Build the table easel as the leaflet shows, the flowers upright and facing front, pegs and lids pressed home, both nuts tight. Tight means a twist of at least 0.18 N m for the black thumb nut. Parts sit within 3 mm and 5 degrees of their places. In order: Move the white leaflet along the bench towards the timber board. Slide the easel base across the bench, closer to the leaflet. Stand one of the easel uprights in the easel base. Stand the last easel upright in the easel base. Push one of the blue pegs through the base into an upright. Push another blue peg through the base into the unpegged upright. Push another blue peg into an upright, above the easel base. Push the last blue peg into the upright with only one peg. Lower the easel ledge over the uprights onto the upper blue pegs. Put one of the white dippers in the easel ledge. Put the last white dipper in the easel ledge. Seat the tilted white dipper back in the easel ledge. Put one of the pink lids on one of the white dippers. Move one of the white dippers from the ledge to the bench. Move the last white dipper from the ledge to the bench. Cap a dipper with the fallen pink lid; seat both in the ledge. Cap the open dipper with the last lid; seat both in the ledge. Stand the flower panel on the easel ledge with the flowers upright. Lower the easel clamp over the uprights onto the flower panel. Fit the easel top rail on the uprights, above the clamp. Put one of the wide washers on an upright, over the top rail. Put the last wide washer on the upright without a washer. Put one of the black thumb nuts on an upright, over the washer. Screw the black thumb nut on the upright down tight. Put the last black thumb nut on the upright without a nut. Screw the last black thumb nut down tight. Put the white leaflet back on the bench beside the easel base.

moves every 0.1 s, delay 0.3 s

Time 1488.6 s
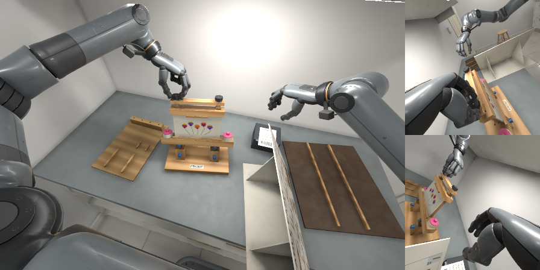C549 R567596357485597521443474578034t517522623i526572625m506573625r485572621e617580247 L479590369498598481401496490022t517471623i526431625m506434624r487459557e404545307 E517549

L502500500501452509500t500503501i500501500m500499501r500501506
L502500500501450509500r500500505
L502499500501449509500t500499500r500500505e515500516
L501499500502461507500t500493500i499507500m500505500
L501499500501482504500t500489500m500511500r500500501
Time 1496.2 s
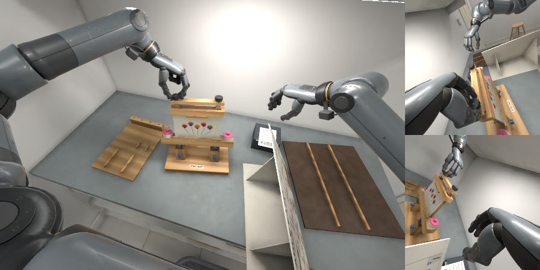C549 R567596357485597521443474578034t517522623i526572625m506573625r485572621e617580247 L479589369499598481402495480023t517473623i526430625m506435624r486458556e402544305 E517549

Li500501500r500501505
Lm500501500r500501505
L500500500500501500500
hold
hold
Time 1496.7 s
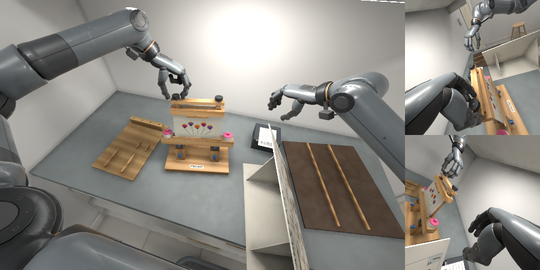C549 R567596357485597521443474578034t517522623i526572625m506573625r485572621e617580247 L479589369499598481402495480035t517479623i526427625m506427624r487460564e402544305 E517549

L500500499500498501500
L500499499500487503500e494490493
L500499500501475504500
L500499499501470505500
L501499498501472505500t500498500i500504500m500502500
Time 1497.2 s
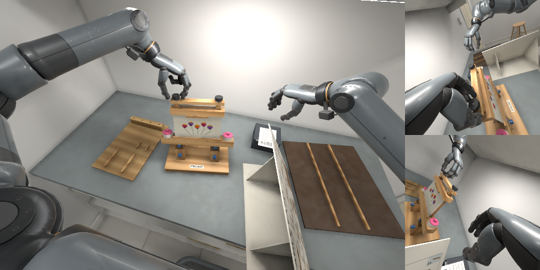C549 R567596357485597521443474578034t517522623i526572625m506573625r485572621e617580247 L479590369498598481403494477034t517479623i526428625m506428624r487460566e402544305 E517549

L501499499500482503500t500492500i499509500m500508500
Lt500494500i500503499m500505500
L500501501t501492499i500504499m500504499r500500499
Lt502483495i499509497m500507497r500500497
Lt503475491i499513496m500511495
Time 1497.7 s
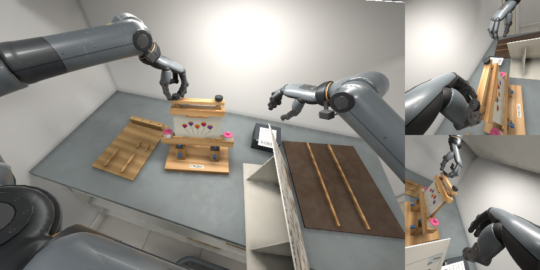C549 R567595357485597521443474578034t517522623i526572625m506573625r485572621e617580248 L479589369499598481422487438025t517475623i525433625m506433625r487460566e398538300 E517549

Lr500500497
Lt502476491i499514496m500512495r500500497
Lt502476491i499515496r500500497
Lt502475491m500513496r500500497
L500500500500502500500t502474490m500513495r500500497
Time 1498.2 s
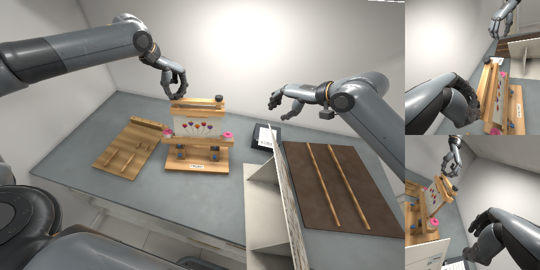C549 R567596357485597521443474578034t517522623i526572625m506573625r485572621e617580247 L479589369499598481422487438018t517470622i525435624m506435623r487460563e398538300 E517549

L499500500500510498500i499515495
L499500500500520496500t503472489r500499498
L499500500500524496500
L499501500500523496500
L500500500500515497500t498473489i499517494r500499499
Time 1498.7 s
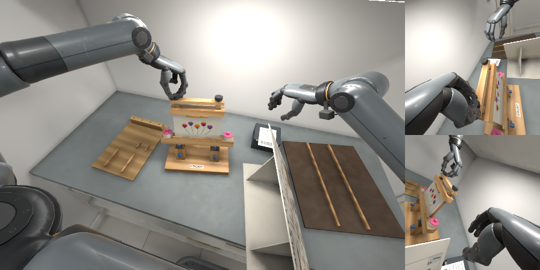C549 R567596357485597521443474578034t517522623i526572625m506573625r485572621e617580247 L479589369499598481416489447018t518470623i525435624m506436624r487460559e398539300 E517549

hold
hold
L500500499500506500500t496473489m500510496r500499499
L500500499500510499500
L500501500499512498500
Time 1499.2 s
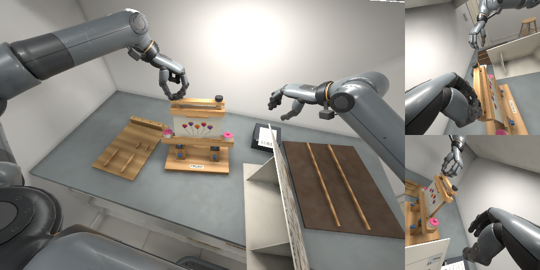C549 R567596357485597521443474578034t517522623i526572625m506573625r485572621e617579247 L479589369499598481405494471017t522470623i525434625m506438623r487458557e401542303 E517549

L500501500499511498500
L500500499500507499500t499474490i499519494m500507497
hold
hold
L500500499500506499500
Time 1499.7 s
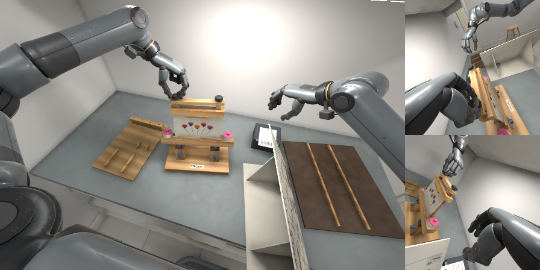C549 R567596357485597521443474578034t517522623i526572625m506573625r485572621e617579247 L479589370499598481401496486016t518469623i525433625m506440623r486457556e403544306 E517549

L500500499500511498500e507502507
L500501499500512498500
L500501498500511498500
L500500498500508499500
hold
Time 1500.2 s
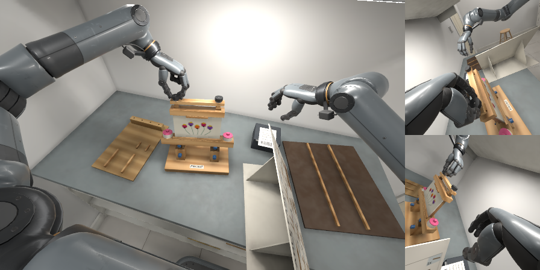C549 R567596357485597521443474578034t517522623i526572625m506573625r485572621e617580247 L479590370499598481400498497016t518469623i525433625m506440623r486457556e405546307 E517549

hold
L500500498500488503500
L500500498500476505500t498480493i499515495m500504498
L500500498500482503500t500493498i500505499m500502499
Lt503501500i500499500m500501500
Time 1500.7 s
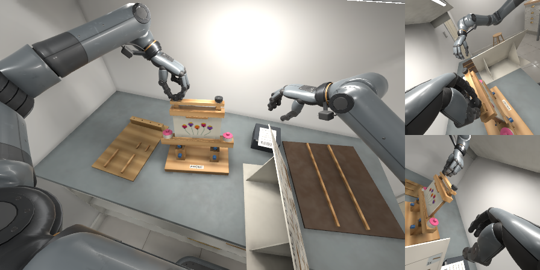C549 R567596357485597521443474578034t517522623i526572625m506573625r485572621e617580247 L479590370499598481400499502016t518469623i525433625m506440623r486457556e407546309 E517549

L500500500500499500500t503501500i500498500m500500499
L500500500500499500500t502501500i500497500m500499499
L500500499t501502500i500497500m500498500
Lt501506500i501495500m500493500r500501502
Lt501508500i500497500m500491501r500501505
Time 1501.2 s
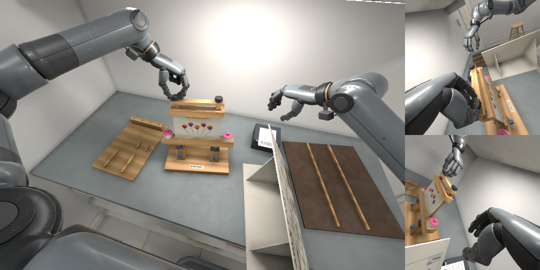C549 R567596357485597521443474578034t517522623i526572625m506573625r485572621e616580247 L479590369499598481402495481020t516471623i525432625m506438623r486457556e402544305 E517549

R500500500 Lt500505501i500499500m500492501r500503506
Lm500497501r500502506
Lr500501505
L500499500r500500504
L500497500
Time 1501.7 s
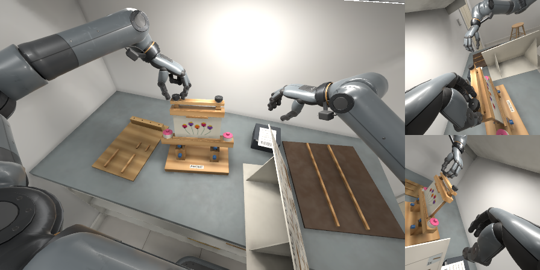C549 R567596357485597521443474578034t517522623i526572625m506573625r485572621e617580247 L479590369499598481402495480034t517478623i526427625m506428624r487460561e402544305 E517549

L500495501500499500500
L498490501500498500500
L494484501501497499500
L484482499502493498500
L472485496502489496500e479481473
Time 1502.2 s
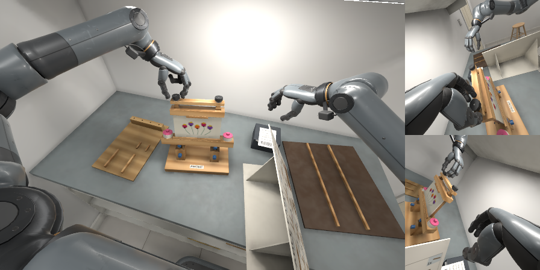C549 R567596357485597521443474578034t517522623i526572625m506573625r485572621e617580247 L479588370499598481402495479034t517478624i526428625m506428624r487460566e402544305 E517549

L460494491503484496500e473477461
L452505487504481496500
L450518484504481498500
L451527484503482501500
L454533486503482503500
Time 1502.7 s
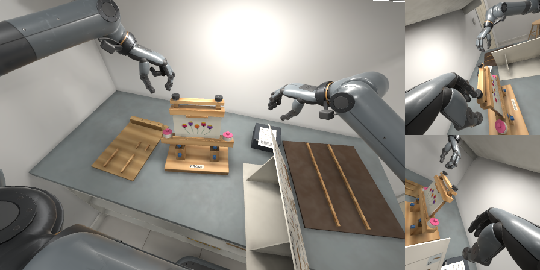C549 R567596357485597521443474578034t517522623i526572625m506573625r485572621e617580247 L465582368508599486409501459034t517478624i526428625m506428624r487460566e394536294 E517549

L455536487503482504500
L455537488505482504500
L455537488506481503500
L457536488507481502500
L462533488508482501500
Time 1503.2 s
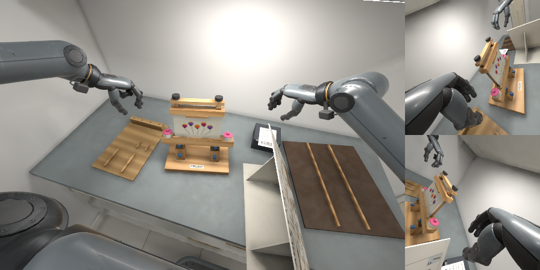C549 R567596357485597521443474578034t517522623i526572625m506573625r485572621e616580247 L439599360508600496428503430034t517478624i526428625m506428624r487460566e387522270 E517549

L475524491507488500500
L487514494505494498500
L491510496503496499500e514485512
L491510495503496499500
L493510495503496499500
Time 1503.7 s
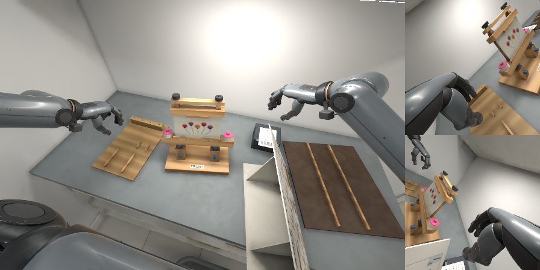C549 R567596357485597521443474578034t517522623i526572625m506573625r485572621e617580247 L420615355506599510452512413034t517478624i526428625m506428624r487460566e390513264 E517549

L494507497502496500500
L495504498501498500500
hold
hold
hold
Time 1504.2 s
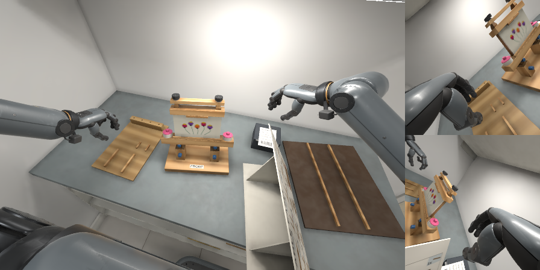C549 R567596357485597521443474578034t517522623i526572625m506573625r485572621e617580247 L416620353506599515459517410034t517478624i526428625m506428624r487460566e396508269 E517549

Rt500499500i500501500
Rt500494501i501508502m500503500r500497499
Rt500482502i502517502m500514502r501483490
Rt500472500i503527500m500526501r502470470
Rt500473497i502525497m500529499r501473453
Ri502516497m500521498r500487463
Rt500492498r500498480
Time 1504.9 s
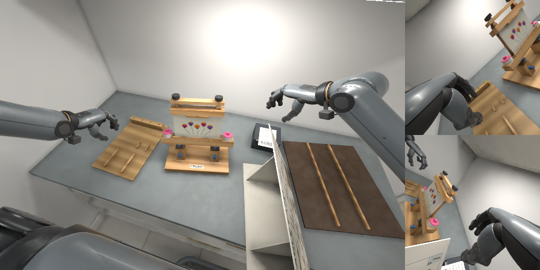C549 R567596357485597521443474578057t517510625i527585627m506581626r486560615e617580247 L415620353507599516459517410034t517478624i526428625m506428624r487460566e395508268 E517549

Rr500499493
Rr500500495
Ri500501500
hold
L505501500499501499500
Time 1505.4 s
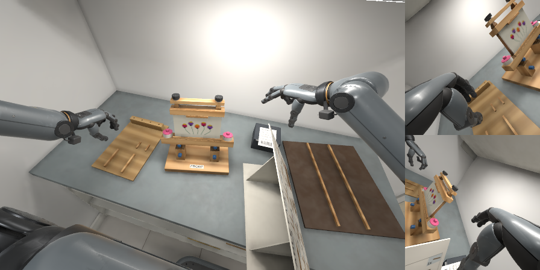C549 R567596357485597521443474578096t517487622i529606624m506607625r487539570e617580247 L415620353507599516459517410034t517478624i526428625m506428624r487460566e395508268 E517549

L513504501497503498500
L522507502496505498500
L531509503494507497500
L539510502492508496500
L544507503492509495500
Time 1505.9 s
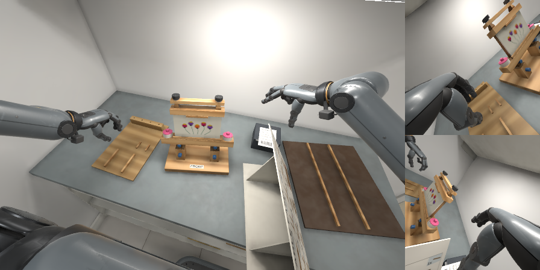C549 R567596357485597521443474578096t517487622i529605624m506607625r487540567e617580247 L419621353509599513456515411034t517478624i526428625m506428624r487460566e394510269 E517549

L545504504492509496500
L545498506493509497500
L541493507493507497500
L534487510495505498500
L525482513496502499500e492546504
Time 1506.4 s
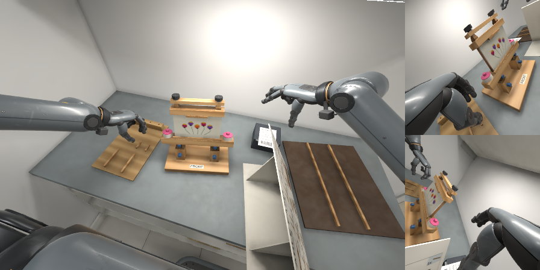C549 R567596357485597521443474578096t517487622i529605624m506607625r487540567e617580247 L442625354516599496443506418034t517478624i526428625m506428624r487460566e388522274 E517549

L514478515497498500500e493551499
L500477515497494501500e496551496
L487477515497490502500e500550495
L476479514496486501500e503549493
L467483510495483501500e506546491
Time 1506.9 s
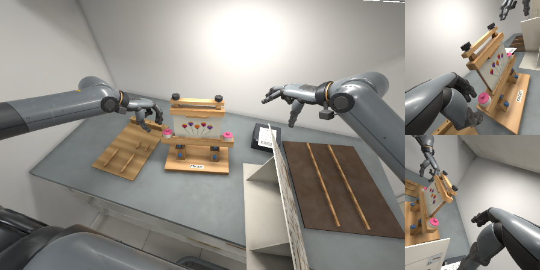C549 R567596357485597521443474578096t517487622i529605624m506607625r487540567e616580247 L456615361518597487440500420034t517478624i526428625m506428624r487460566e382548275 E517549

L462489505494482501500e508542490
L460493500494482500500e509537490
L460497496493482500500e509531490
L463500493493484500500e509526491
L469502492494487500500e509520493
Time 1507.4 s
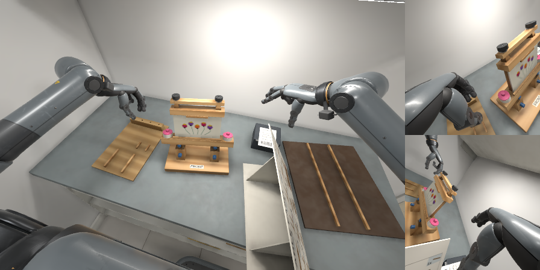C549 R567596357485597521443474578096t517487622i529605624m506607625r487540567e617580247 L440606367521597484466492406034t517478624i526428625m506428624r487460566e385574271 E517549

L477504493495490499500e507514495
L486503495496494500500e504508497
L494501497498497501500e501503500
hold
hold
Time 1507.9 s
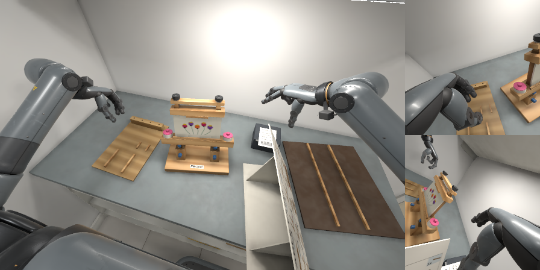C549 R567596357485597521443474578096t517487622i529605624m506607625r487540567e617580247 L423606363527594480491482402034t517478624i526428625m506428624r487460566e389588266 E517549

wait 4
L501500500
hold
hold
hold
Re504493499
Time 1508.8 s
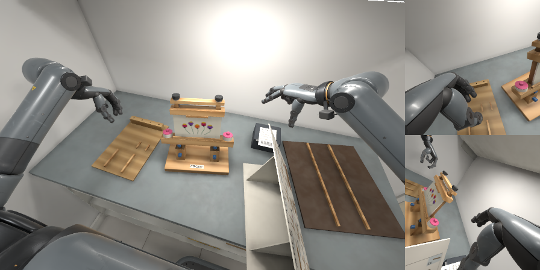C549 R567596357485597521443474578096t517487622i529605624m506607625r487540567e617580247 L422606363527594480493481402034t517478624i526428625m506428624r487460566e390588266 E517549

Re509481498
Re512473497
Re511471498
Re509472499
Re506480499
hold
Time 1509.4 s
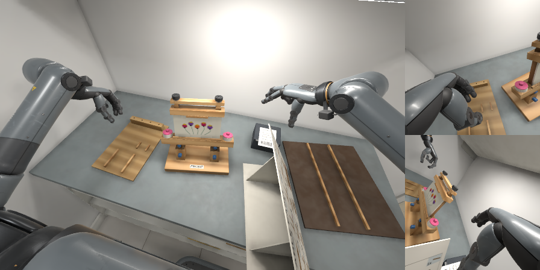C549 R567596357485597521443474578096t517487622i529605624m506607625r487540567e620573247 L422606363527594480493481402034t517478624i526428625m506428624r487460566e390589266 E517549

hold
hold
hold
R499500501498500501500t500508502i500495501m500495500 L505502500t500504500i500496500m500495501
R498499502496500502500t500513502i499490501m500490500 L513504501500500499500t500510500i501490500m500490501
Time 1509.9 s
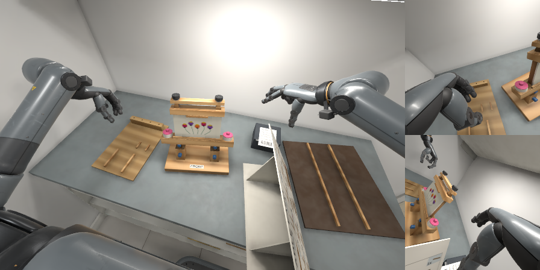C549 R567595357485597521443474578096t517487622i529605624m506607625r487540567e623564246 L422606363527594480493481402034t517478624i526428625m506428624r487460566e390588266 E517549

R497498505493500503500t500514501i499489500m500489499 L524506502t500511500i501490500m500490500
R495498507490500504500i499492499m500489500 L534509503499501500500
R491497509487501505500t500505500i499492499m500488500 L543513503
R488498510485503505500i500496500m500488500 L547516503500500500500m500499500
R483499509485505503500t500502498i500495500m500495500 L549519502
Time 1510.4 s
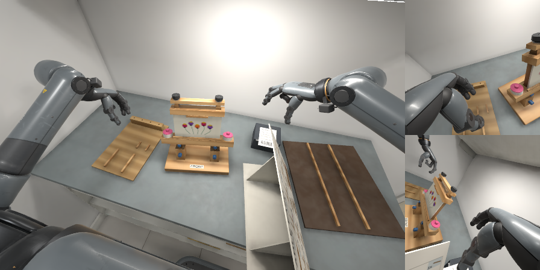C549 R566595358481597513444478580080t517499624i528593625m506597624r487540567e621564249 L430608363528594479493481402052t517488624i527418625m506419625r487460566e391590267 E517549

R480501508485507502500t500504500i500499500 L548520500
R477504508487509500500t500512500i499492500m500494499r500500498 L543519499
R474508507488511499500t500502500i500498500m500498500r500500499 L536518499
R472513505490513498500t500501500 L525513499
R471517503491513498500t500499500i500501500r500500501 L515508499
